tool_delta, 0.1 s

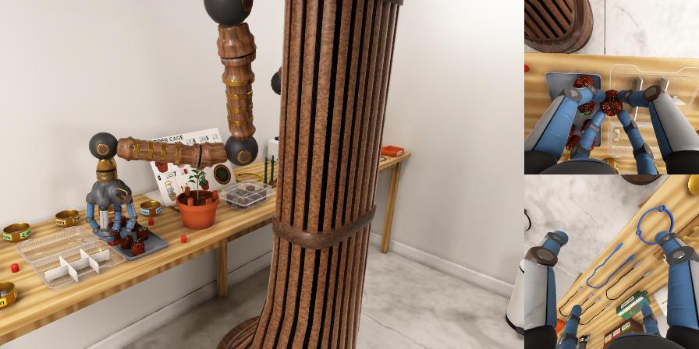R 461 446 1987, 0 100 0, -68 -1 73, 195, tips 0 -110 179, 109 0 179, 0 109 179, -109 0 179. L -455 596 1121, 1 100 0, 6 0 -100, 39, tips 0 29 178, 29 0 179, 1 -29 179, -30 0 179. Base. Camera 702, 1 33 94, 100 -3 0

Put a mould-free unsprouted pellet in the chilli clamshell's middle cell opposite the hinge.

R500500500m500500500 L465536499500499502485t500496498i495501498m500506497r506499498 B500500500
